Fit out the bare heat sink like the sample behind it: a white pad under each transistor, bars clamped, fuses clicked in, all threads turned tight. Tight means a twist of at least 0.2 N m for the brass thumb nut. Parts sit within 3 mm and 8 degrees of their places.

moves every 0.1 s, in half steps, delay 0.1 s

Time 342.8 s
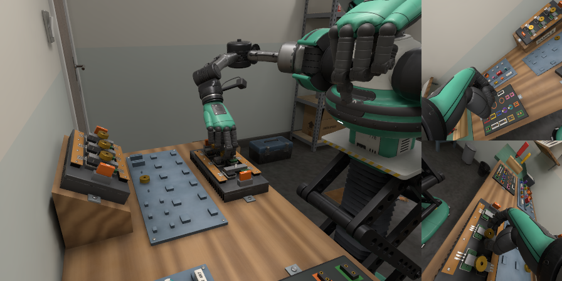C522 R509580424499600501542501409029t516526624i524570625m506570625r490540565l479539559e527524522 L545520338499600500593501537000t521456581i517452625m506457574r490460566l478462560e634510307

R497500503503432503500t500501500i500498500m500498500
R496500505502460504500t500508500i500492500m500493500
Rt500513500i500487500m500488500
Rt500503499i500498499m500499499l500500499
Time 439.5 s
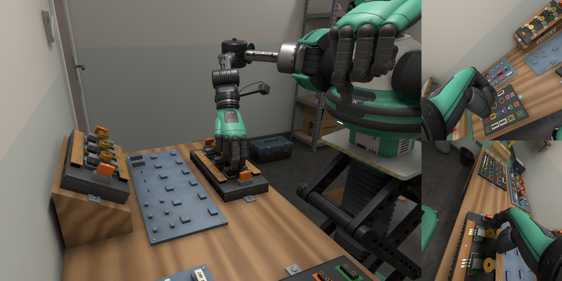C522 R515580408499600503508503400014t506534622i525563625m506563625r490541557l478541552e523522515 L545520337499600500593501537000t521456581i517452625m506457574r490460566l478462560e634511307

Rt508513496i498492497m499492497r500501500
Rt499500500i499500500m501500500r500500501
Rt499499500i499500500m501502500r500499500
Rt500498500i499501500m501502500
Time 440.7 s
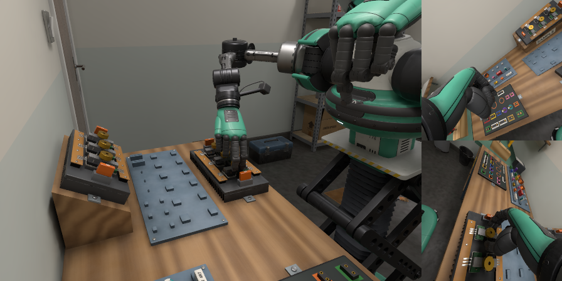C522 R516580409499600503507503400037t513522624i524574625m506574625r490540563l478539556e523522515 L545520337499600500593501537000t521456581i517452625m506457574r490460566l478462560e634511307

Rr500500502
Rl501500502
hold
R500486500t500494500i500506500m500506500l500500501
R502468501t500488500i500512500m500511500
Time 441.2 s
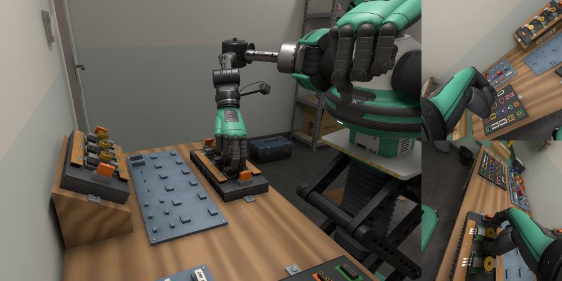C522 R516580409499600503507503400035t515522624i524572625m506572626r490540566l479539559e523522515 L545520337499600500593501537000t521456581i517452625m506457574r490460566l478462560e634511307

R504444519t500487500i500513500m500512500
R511428546
R516426577497500500500e550482574
R521438602
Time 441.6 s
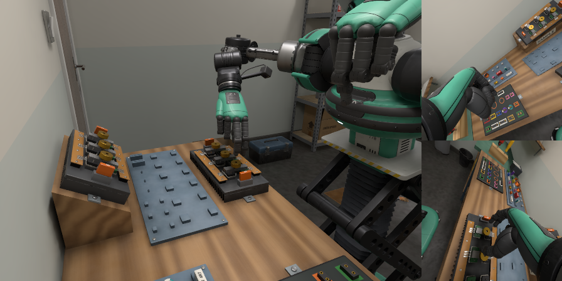C522 R517568415499600503507503400061t515509624i524585625m506585626r490540566l479539559e526519519 L545520337499600500593501537000t521456581i517452625m506457574r490460566l478462560e634511307

R524450612498500499500
R523458609498500499500
R518462594
R515468575
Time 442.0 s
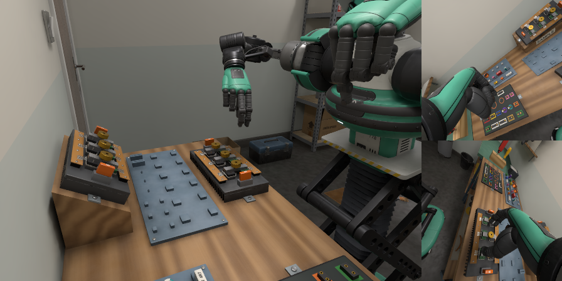C522 R521558437498600500507500400062t515508624i524586625m506585626r490540566l479539559e542520538 L545520338499600500593501537000t521456581i517452625m506457574r490460566l478462560e634511307

R512478554
R507486535
R503494518
hold
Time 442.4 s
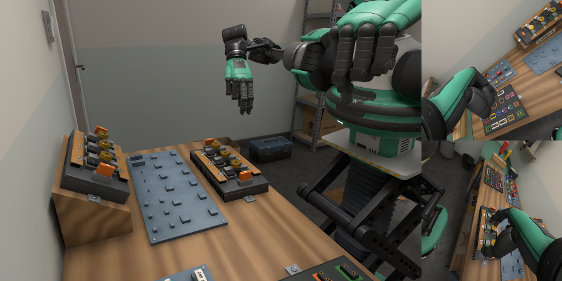C522 R523553448499600500507500400062t515508624i524586625m506585626r490540566l479539559e553522546 L545520337499600500593501537000t521456581i517452625m506457574r490460566l478462560e634511307

hold
R500498500
hold
hold
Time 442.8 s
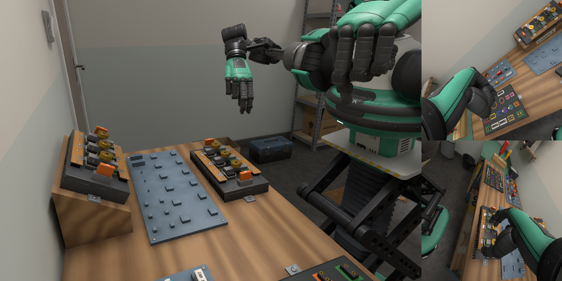C522 R523553448499600501507501400062t515508624i524586625m506585626r490540566l479539559e554523546 L545520337499600500593501537000t521456581i517452625m506457574r490460566l478462560e634511307

hold
hold
hold
hold
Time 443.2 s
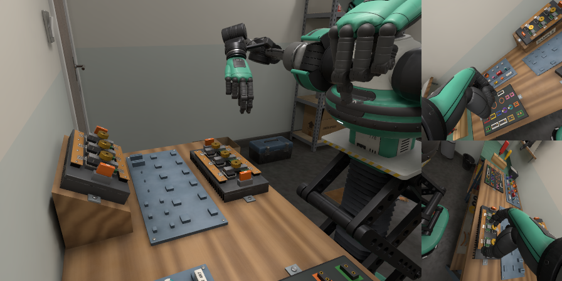C522 R523553448499600501507501400062t515508624i524586625m506585626r490540566l479539559e554522546 L545520337499600500593501537000t521456581i517452625m506457574r490460566l478462560e634511307

hold
hold
hold
hold
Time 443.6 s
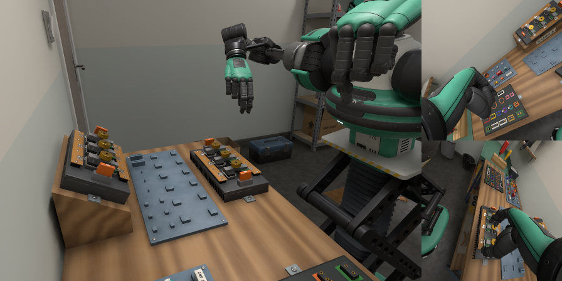C522 R523553448499600501507501400062t515508624i524586625m506585626r490540566l479539559e554522546 L545520337499600500593501537000t521456581i517452625m506457574r490460566l478462560e634511307

done
